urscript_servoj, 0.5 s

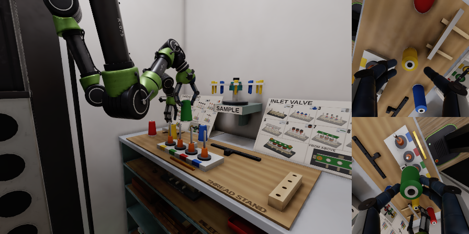R joints -27 6 124 -31 -99 -143, 474 -90 258, 2 -1 -100, -91 41 -2, 36, tips 0 -27 145, 12 26 146, -12 27 146. L joints -17 9 99 -25 -76 -141, 560 123 140, 0 0 -100, 92 39 0, 55, tips 0 37 145, 12 -36 147, -12 -36 147. Torso joints 757. Base. Camera -43 -630 327, 63 75 -18, 76 -64 -1
servoj([-0.4642, 0.0978, 2.1689, -0.5453, -1.7343, -2.4949]) # right
rq_move(182) # right
set_thumb([0.000, -0.027, 0.145]) # right
set_index([0.012, 0.026, 0.146]) # right
set_middle([-0.012, 0.027, 0.146]) # right
servoj([-0.2961, 0.1516, 1.7320, -0.4373, -1.3324, -2.4658]) # left
rq_move(143) # left
set_thumb([0.000, 0.037, 0.145]) # left
set_index([0.012, -0.036, 0.147]) # left
set_middle([-0.012, -0.036, 0.147]) # left
set_torso([0.757])
set_base([0.000, 0.000, 0.0000])

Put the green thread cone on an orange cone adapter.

servoj([-0.5360, 0.0929, 2.1528, -0.5508, -1.7516, -2.4584]) # right
rq_move(211) # right
set_thumb([0.000, -0.012, 0.141]) # right
set_index([0.012, 0.014, 0.143]) # right
set_middle([-0.012, 0.014, 0.143]) # right
servoj([-0.2959, 0.1512, 1.7322, -0.4372, -1.3317, -2.4648]) # left
set_middle([-0.012, -0.035, 0.147]) # left
set_base([0.000, 0.000, 0.0002])
